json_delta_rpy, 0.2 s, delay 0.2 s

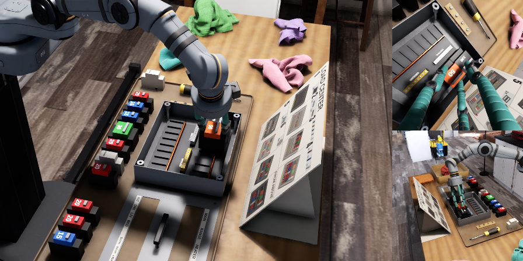R 671 -64 943, 0 47 -88, 0 88 47, 51. Base. Camera 838 -1136 1837, -15 75 -65, 97 22 3

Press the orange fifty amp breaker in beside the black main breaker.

{"arm": {"position": {"x": -0.4, "y": 0.2, "z": -2.2}, "grip": 0.10}}
